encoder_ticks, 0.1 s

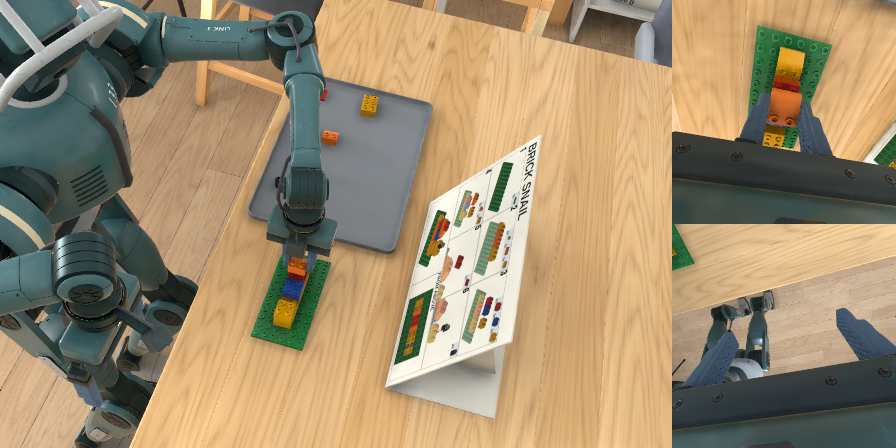R joints 2 124 25 107 -48 102 -151, 325 -354 326, 0 0 -100, 0 -100 0, 110. L joints 99 15 -100 88 -80 83 -18, 464 13 79, -1 -1 -100, 100 1 -1, 31. Torso joints 432. Base. Camera 645 -718 1241, -10 58 -81, 96 28 8
2069,3464,2336,3261,1498,3206,325,110,3176,2220,911,3047,1133,2987,1844,31,432,0,0,2048

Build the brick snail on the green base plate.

2069,3464,2336,3261,1498,3206,324,110,3169,2220,907,3047,1127,2981,1844,0,432,0,0,2048
